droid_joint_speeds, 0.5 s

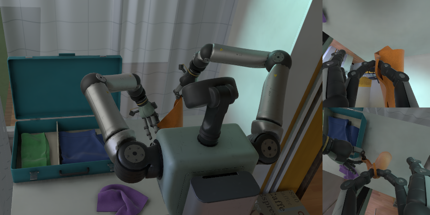R joints 135 27 -126 99 -54 32 -125, 586 -108 398, 16 22 -96, 36 -92 -15, 0, tips 0 -11 142, 23 77 145, 0 5 142, -23 89 140. L joints 106 19 -124 81 -36 46 -39, 561 -10 239, -26 -52 -81, 89 -46 0, 0, tips 0 10 146, 23 -78 145, 0 -7 148, -23 -86 142. Torso joints 786. Base. Camera -670 447 1320, 76 -28 -59, -26 -96 13

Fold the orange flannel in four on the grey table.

[-0.03, 0.01, 0.05, 0.04, -0.10, -0.14, 0.46, 1.00, 0.000, 0.000, 0.000, 0.000, 0.000, 0.000, 0.000, 0.000, 0.000, 0.000, 0.000, 0.000, 0.06, 0.03, 0.02, 0.09, -0.06, -0.14, 0.10, 1.00, 0.000, 0.000, 0.000, 0.000, 0.000, 0.000, 0.000, 0.000, 0.000, 0.000, 0.000, 0.000, 0.000, 0.000, 0.000, 0.000]
